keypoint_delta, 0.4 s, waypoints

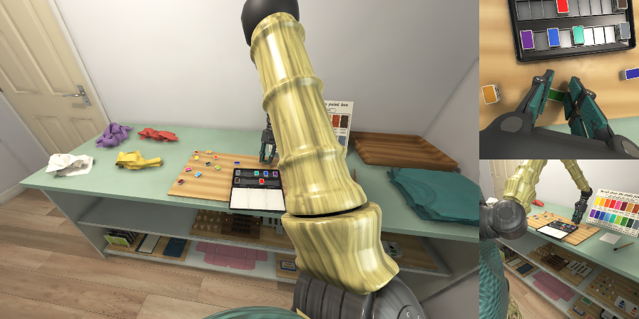R 135 527 728, -16 94 -30, -89 0 46, 29. Base. Head -40 36. Camera 572, 0 59 81, 100 0 0

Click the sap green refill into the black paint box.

R496471493485501506506501501 B500500500
